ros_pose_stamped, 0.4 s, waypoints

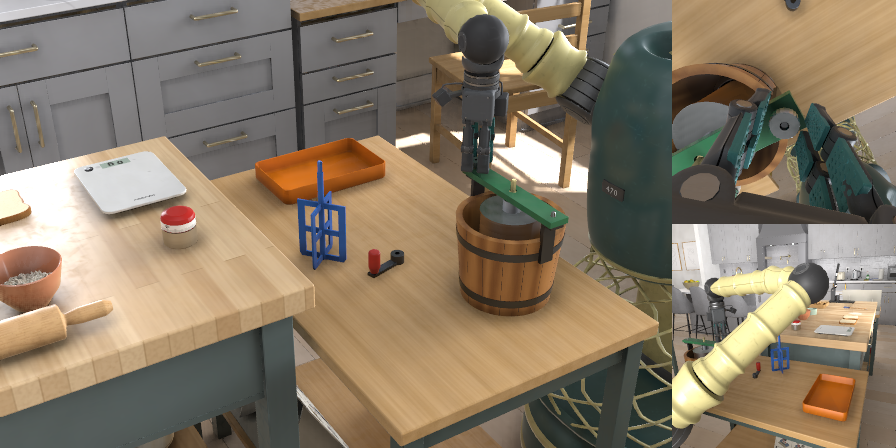R 539 -32 238, -1 0 -100, -72 -69 0, 37. Camera 1530 1201 1010, -42 -76 -50, -87 50 -2
pose: {position: {x: 0.5389, y: -0.0316, z: 0.2384}, orientation: {x: 0.920, y: -0.392, z: -0.004, w: 0.001}}
gripper: {position: 0.0371}

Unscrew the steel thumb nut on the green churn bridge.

pose: {position: {x: 0.5400, y: -0.0320, z: 0.2382}, orientation: {x: 0.920, y: -0.392, z: -0.004, w: 0.001}}
gripper: {position: 0.0152}
